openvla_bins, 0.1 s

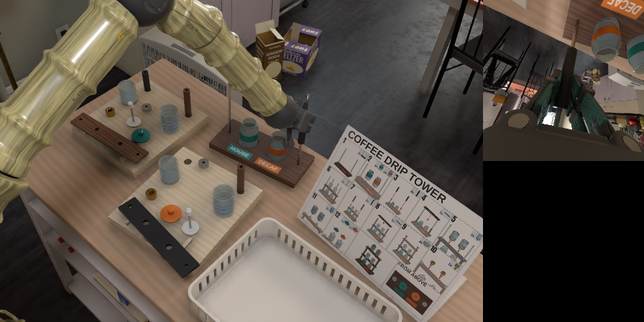R 178 -111 1480, 37 4 93, -84 -42 35, 19. Base. Camera 2089, 2 -67 -75

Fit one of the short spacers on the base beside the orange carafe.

128 138 139 128 128 128 21 128 128 128
